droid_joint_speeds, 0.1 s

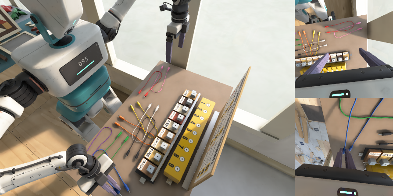R joints 92 66 -107 122 58 -67 72, 477 -296 57, 42 -6 -91, 12 99 0, 12. L joints -23 127 36 102 124 -90 31, 406 345 293, 0 0 -100, 0 100 0, 128. Torso joints 341. Base. Camera 655 -271 788, -35 49 -80, 84 53 -4

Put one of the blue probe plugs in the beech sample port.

[0.16, -0.11, 0.12, -0.34, 1.00, -0.06, -1.59, 1.00, 0.00, -0.01, 0.00, 0.01, 0.00, 0.00, 0.00, 0.00, 0.000, 0.000, 0.000, 0.00]
